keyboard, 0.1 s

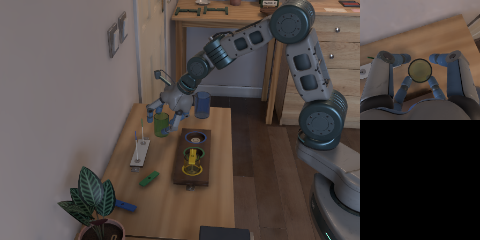R -58 659 1086, -47 86 21, 84 37 39, 65, tips 0 -42 158, 42 0 157, 0 42 158, -43 0 158. Base. Camera 714, 0 52 86, 100 0 0

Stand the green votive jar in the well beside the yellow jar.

> x7 thumb 0 6 0 index -5 0 0 middle 0 -5 0 ring 5 0 0
